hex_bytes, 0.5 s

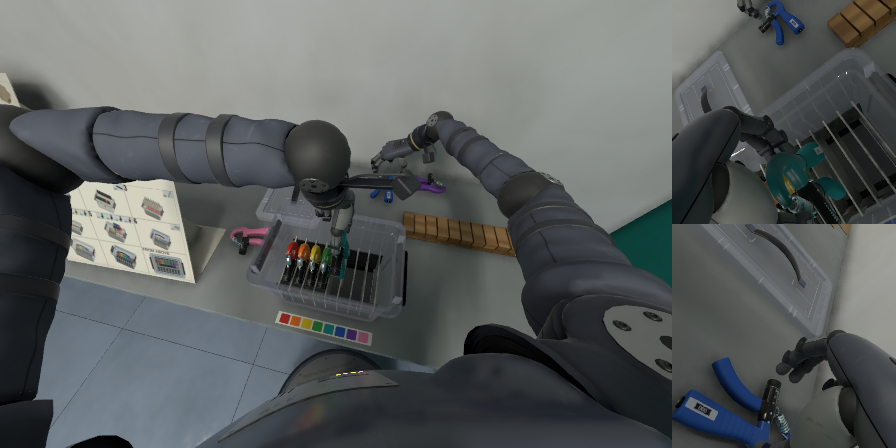R 184 531 615, 2 99 13, -98 -1 21, 64, tips 15 7 124, 24 86 125, 6 87 125, -10 40 66, -21 40 59. L 6 369 239, -5 96 -29, -21 -29 -93, 51, tips 15 -13 125, 24 -80 126, 5 -77 126, -10 -43 56, -22 -42 51. Base. Camera 620, 0 81 59, 100 0 0

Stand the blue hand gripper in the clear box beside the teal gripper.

7FE7F681F8087EE7F75708008008008008008008008008008008008008008008007FC7B68F5800800800A03800800800800800800800800800800800800800800800800800800
